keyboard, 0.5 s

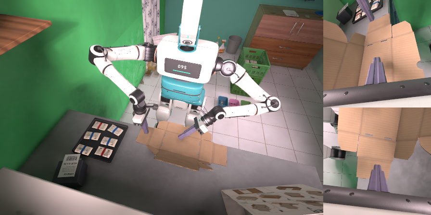R -78 825 530, 13 98 -13, -27 -9 -96, 0. L 127 845 506, -75 63 -22, 8 42 91, 0. Base. Camera 878, 1 75 66, 100 -2 0

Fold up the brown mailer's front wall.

R> d54 r6 w89 k1 l4 L> d29 f6 s48 i18 e6 l11
